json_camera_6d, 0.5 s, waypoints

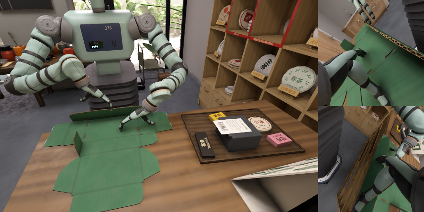R -295 0 752, -25 80 54, 97 24 10, 81, tips 13 -31 89, 18 110 90, -1 112 90. L -96 98 721, -2 85 53, 96 -13 23, 81, tips 14 32 88, 18 -110 89, 4 -111 90. Base. Camera 1336, 0 -83 -55
{"right": {"position": [-0.295, 0.000, 0.752], "rotation": [0.049, -0.546, 0.836, 0.967, 0.237, 0.098], "gripper": 0.081, "thumb": [0.013, -0.031, 0.089], "index": [0.018, 0.110, 0.090], "middle": [-0.001, 0.112, 0.090]}, "left": {"position": [-0.096, 0.098, 0.721], "rotation": [-0.264, -0.518, 0.814, 0.964, -0.127, 0.232], "gripper": 0.081, "thumb": [0.014, 0.032, 0.088], "index": [0.018, -0.110, 0.089], "middle": [0.004, -0.111, 0.090]}, "base": [0.000, 0.000, 0.000]}

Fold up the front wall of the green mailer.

{"right": {"position": [-0.405, 0.014, 0.777], "rotation": [-0.117, -0.547, 0.829, 0.978, 0.083, 0.193], "gripper": 0.081, "thumb": [0.013, -0.031, 0.089], "index": [0.017, 0.110, 0.089], "middle": [0.003, 0.110, 0.091]}, "left": {"position": [-0.093, 0.111, 0.731], "rotation": [-0.268, -0.528, 0.806, 0.963, -0.159, 0.216], "gripper": 0.081, "thumb": [0.014, 0.025, 0.094], "index": [0.017, -0.110, 0.090], "middle": [0.004, -0.087, 0.100]}, "base": [0.000, 0.000, 0.001]}
